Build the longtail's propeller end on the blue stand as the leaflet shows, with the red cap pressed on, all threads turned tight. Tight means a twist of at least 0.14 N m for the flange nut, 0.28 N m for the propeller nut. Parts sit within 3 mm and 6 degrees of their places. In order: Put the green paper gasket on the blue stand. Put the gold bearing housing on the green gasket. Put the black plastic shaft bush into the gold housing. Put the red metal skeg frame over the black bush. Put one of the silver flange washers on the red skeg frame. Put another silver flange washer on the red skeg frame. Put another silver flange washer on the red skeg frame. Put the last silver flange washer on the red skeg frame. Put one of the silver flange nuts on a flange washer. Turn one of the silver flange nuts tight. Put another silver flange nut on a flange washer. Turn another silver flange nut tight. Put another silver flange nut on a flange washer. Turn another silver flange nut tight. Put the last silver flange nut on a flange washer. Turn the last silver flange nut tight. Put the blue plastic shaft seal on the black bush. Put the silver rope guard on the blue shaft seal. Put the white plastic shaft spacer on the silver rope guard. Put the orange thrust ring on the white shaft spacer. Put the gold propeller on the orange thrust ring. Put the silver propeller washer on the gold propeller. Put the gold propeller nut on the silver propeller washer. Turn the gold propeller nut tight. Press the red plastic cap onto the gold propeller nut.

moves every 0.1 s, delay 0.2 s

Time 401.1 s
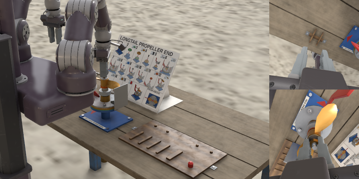C525 R469682681500600500528500596018e463575632 L409659731500600500587500451030e398554682

R501499498499559500500
R501499498499559501500
R501499498499559501500
R500499498499559501500
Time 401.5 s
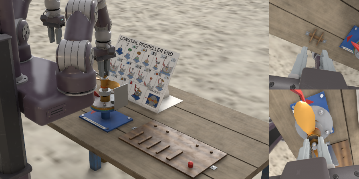C525 R469682681500600500592500540018e463575632 L409659731500600500587500451030e398554682

R500499497500559501500
R500499497500559500500
R500499497499559501500
R500499497499560501500
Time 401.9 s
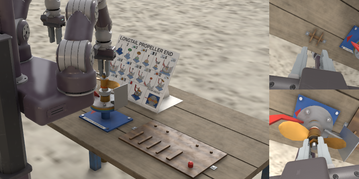C525 R469682681500600500590500456018e463575632 L409659731500600500587500451030e398554682

R500499497499560501500
R499499497500559501500
R499499497500559501500
R499499497499559501500
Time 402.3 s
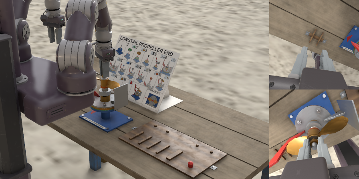C525 R469682681500600500524500403018e463575632 L409659731500600500587500451030e398554682

R499499498499559501500
R499499498500559501500
R499499498500559500500
R499499498499555500500
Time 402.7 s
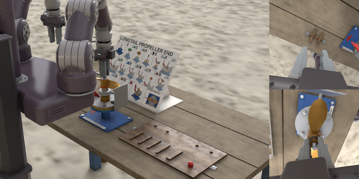C525 R469682681500600500441500419018e463575632 L409659731500600500587500451030e398554682

R499499498500535501500
R499499499500514501500
hold
hold
